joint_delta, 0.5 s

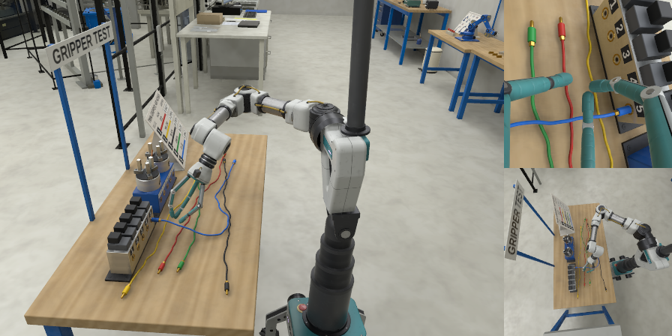R joints 92 51 -91 118 -117 54 -61, 576 -32 113, 52 39 -76, 69 -71 11, 18, tips 0 -29 199, 7 4 199, -8 4 199. Torso joints 299. Base. Camera 386 1064 917, -6 -87 -49, -100 6 1

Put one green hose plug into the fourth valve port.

R478482485401735438109501t500500500i500500500m500500500
